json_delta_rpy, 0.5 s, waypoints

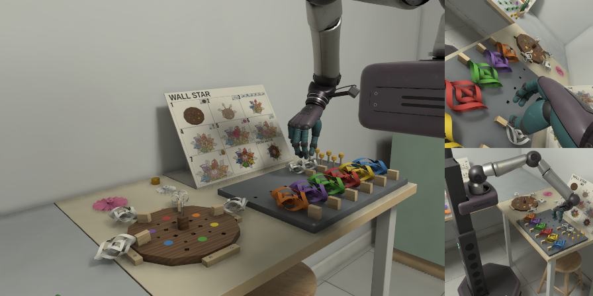R 506 -238 77, -1 1 -100, -5 100 1, 24, tips 15 27 125, 24 66 125, 6 67 125, -10 41 65, -22 39 59. Base. Camera -92 581 339, 74 -62 -24, -65 -76 -3

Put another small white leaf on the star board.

{"arm": {"position": {"x": 0.6, "y": -18.3, "z": -20.0}, "rotation": {"roll": -0.4, "pitch": -0.2, "yaw": -2.9}, "grip": 0.26, "thumb": {"thumb_x": -0.1, "thumb_y": 0.1, "thumb_z": 0.0}, "index": {"index_x": 0.4, "index_y": 0.8, "index_z": 0.1}, "middle": {"middle_x": 0.0, "middle_y": 0.7, "middle_z": 0.1}, "ring": {"ring_x": 0.0, "ring_y": 0.0, "ring_z": 0.1}, "little": {"little_x": 0.2, "little_y": 0.0, "little_z": 0.0}}, "base": {"forward": 0.0, "left": -0.1, "turn_left": 0.0}}
